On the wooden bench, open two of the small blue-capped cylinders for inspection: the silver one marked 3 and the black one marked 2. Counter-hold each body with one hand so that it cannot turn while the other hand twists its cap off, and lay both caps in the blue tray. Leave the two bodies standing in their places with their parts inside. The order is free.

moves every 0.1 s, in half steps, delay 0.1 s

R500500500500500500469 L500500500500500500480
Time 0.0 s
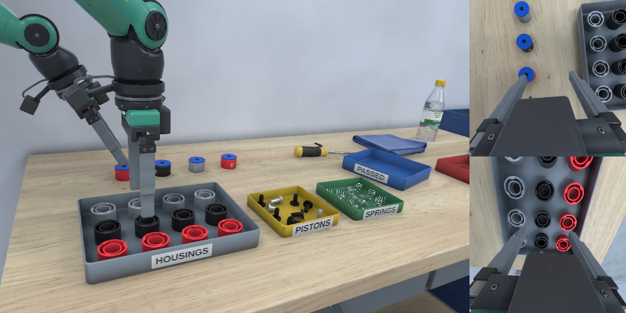C520 R470565369500600500542500409080e445461333 L449564414544588520542500409080e372484378

R498504501502496499500 L498498505505500497500
R495508504504492498500 L495498513513498496500
R491514509506484495500e477528480 L493492523524498491500
R486518513510478493500e467542467 L492484530532498485500
R482520513513474490500e458550458 L498474528537502476500
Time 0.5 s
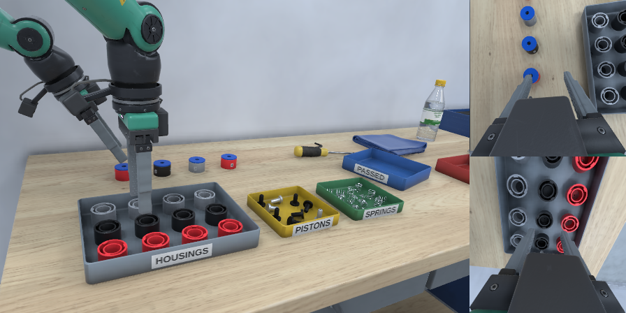C520 R469566370502600502547501412049e444462332 L448563416546584528543507410060e370484378

R480520509513472490500e460546457 L501464520538508473500
R480516509513472490500e460540457 L510458506535514470500
R479512508513472490500e461538456 L513452496530520470500
R477508507513472490500 L516452479525524468500
R476506505512472488500 L515452466520530468500
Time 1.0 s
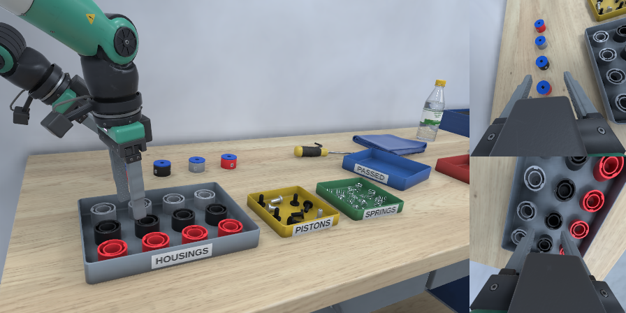C520 R465570372507599512564505423049e436471324 L449556419563565542538521410060e362483375

R476502500512472488500 L513460447515536471500
R475500499512474488500 L508466434510540475500
R474496497512474488500 L500476420505542482500
R474492497512474488500e463526447 L491488411498544487500e473492480
R473486495512472488500 L477504405494546496500
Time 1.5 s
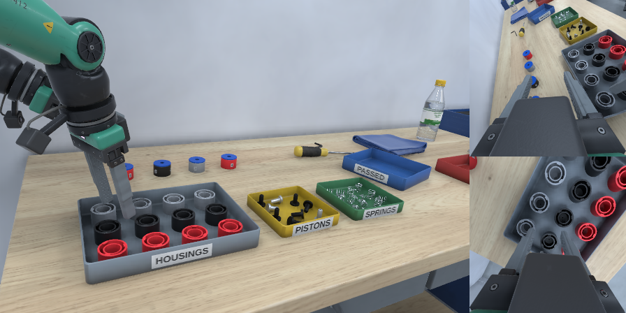C520 R459570372512597522578504438049e428478314 L451548406583548528518524405060e355481372

R472486491512472488500 L464522397489546505500
R471480490511472486500 L448534396485544516500
R472476491511474486500 L442544406484540521500
R472474489511474486500 L432552417482534526500
R470470488511474486500 L423558426481528534500
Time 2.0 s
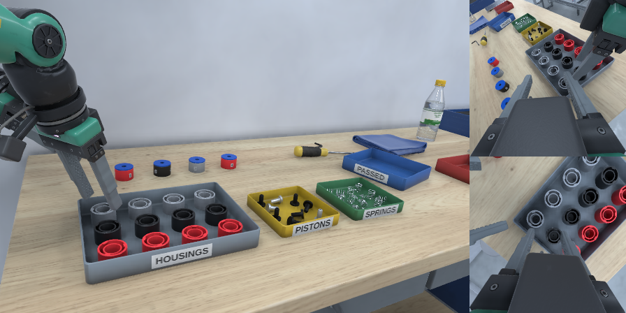C520 R454567370516593532588501453049e421482301 L444552388585552500490517402060e351479367

R473472486511476486500 L426554442482520533500
R479474488508480489500 L435544458485514529500
R485482492505486493500 L457530474490508520500
hold
L492506497498502505500
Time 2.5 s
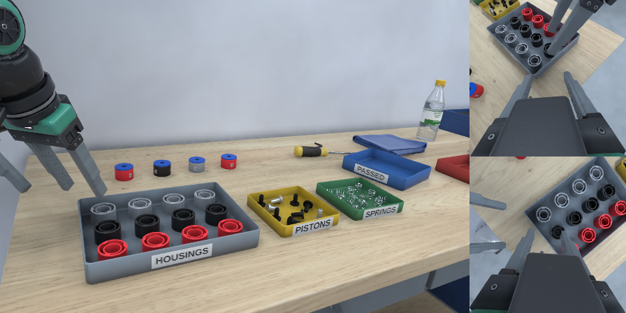C520 R449561367518589541595495469049e415484291 L430562376571568481473501404060e351478362

hold
hold
hold
B501499502
B505497508
B510493517
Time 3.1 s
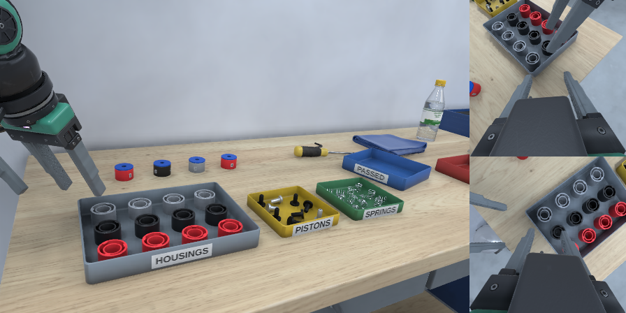C520 R449561368518589541595495469049e415484290 L429563376570569480473500404060e351478361

B516489527
B521485535
B526482544
B531480551
B536477559
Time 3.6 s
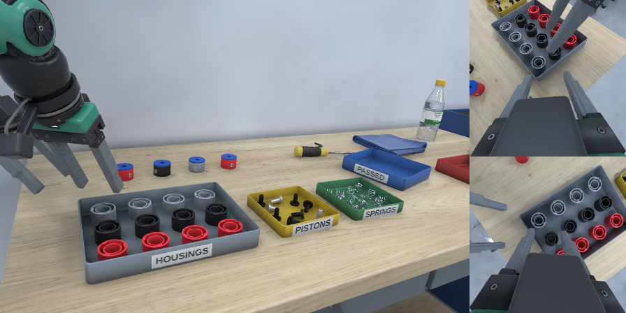C520 R454561371515589543597495477049e429484291 L434563377571569486481500402060e358478355

B540475565
B543473572
B547471577
B550469581
B552468584
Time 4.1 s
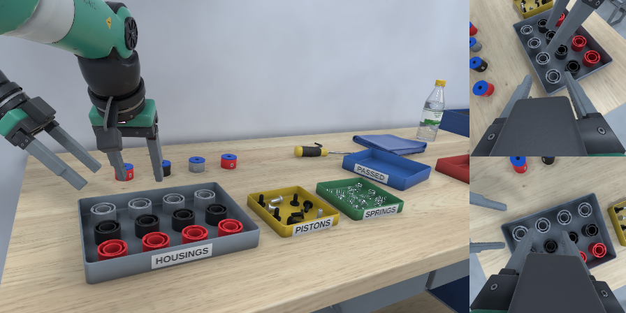C520 R468561383504589545600495502049e462484298 L447563384572569504506500400060e378478345

B553468587
B554467589
B555467590
B555467590
B555467588
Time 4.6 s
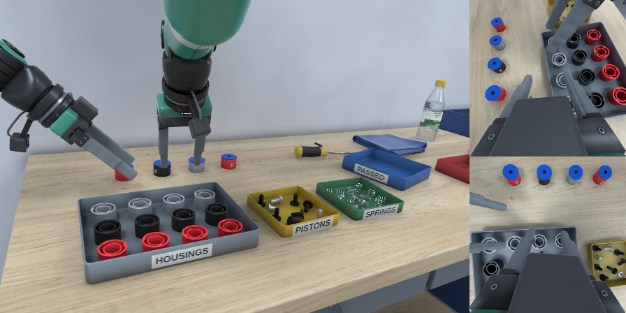C520 R482561401490589544595495531049e501484319 L461563396568569525535500406060e407478338

B553468586
B551469583
B548470580
B545472575
B542474569
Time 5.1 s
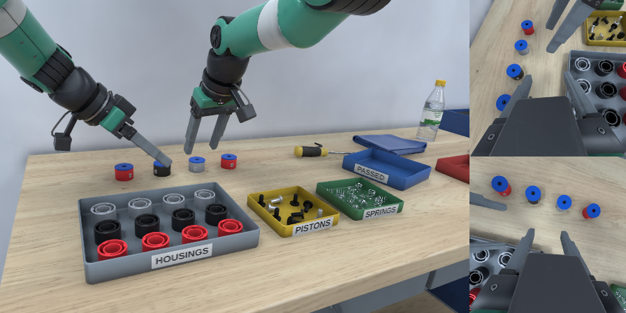C520 R488561423477589539581495558049e531484350 L470563412558569544561500421060e435478341

B538476562
B534478556
B529481548
B524484540
B518487532
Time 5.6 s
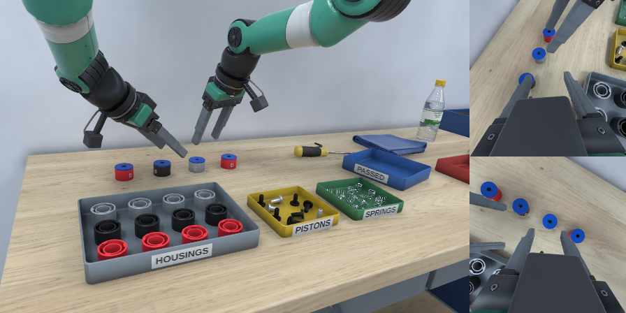C520 R489561439470589533567495574049e546484377 L473563425547569555577500436060e454478347

B513490523
B508494514
hold
hold
hold
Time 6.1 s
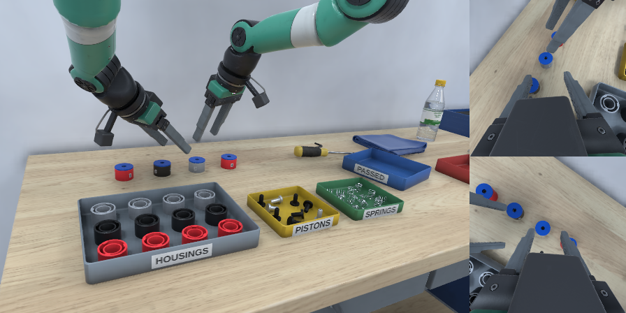C520 R488561445467589531562495579049e550484387 L474563429543569559581500441060e461478351

hold
R496506502496506500500 L508508512
R492512502492512502500 L514518524
R485522505487520500500 L523530538
R483532506483524497500 L529538546500502500500
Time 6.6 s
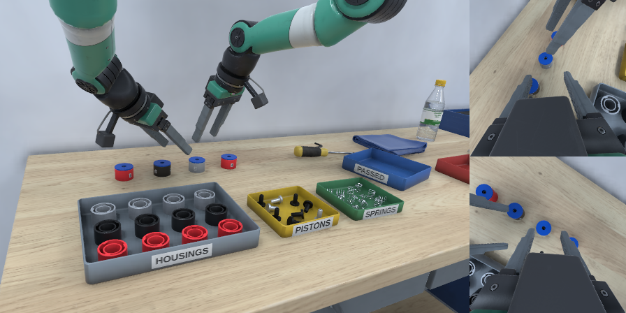C520 R488561444468590530563496578049e549484387 L475563430543569559581500441060e458479352

R483542506478526491500 L532546549
R485546505478522486500 L532548549
R490544502479516484500 L529546542
R496536500482510482500 L525542534
R499526498485506483500 L519534526
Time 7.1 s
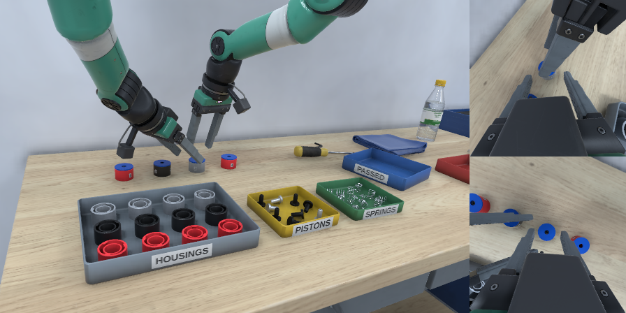C520 R485570446478595522576502566049e538482397 L481573441543569559581500441060e451483366

R501516497489504485500 L514526520
R501510497 L507516510
hold
hold
hold
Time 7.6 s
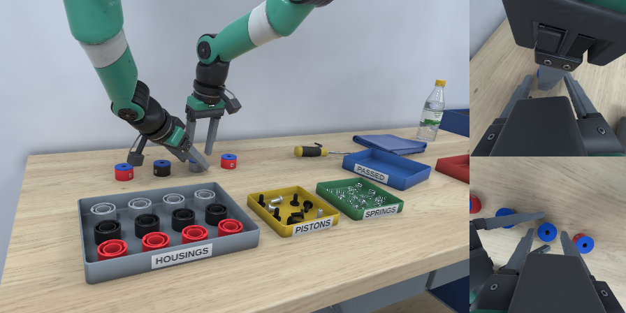C520 R485574445488598516578500563049e530478403 L484578445543569559581500441060e452484376

hold
R500504500496504497497 L504506503500500500492
R500510500493506495500 L504512505500500500487
R498512501490508494500 L504514505
R500512500492508493500 L503512505
R500508500494506496500
